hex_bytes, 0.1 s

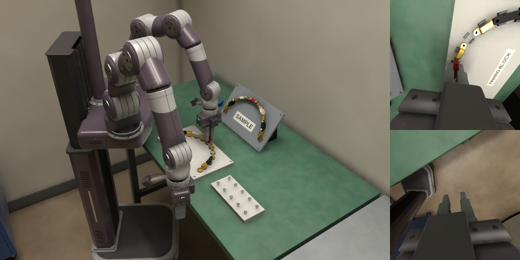R -45 801 687, 0 100 0, 26 0 -96, 26. L 60 854 1135, 0 100 0, -85 0 -53, 10. Base. Camera 1753, 0 59 81, 100 -1 0

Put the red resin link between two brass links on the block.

800800800800800800BA78087FE816800800800FF0800800800
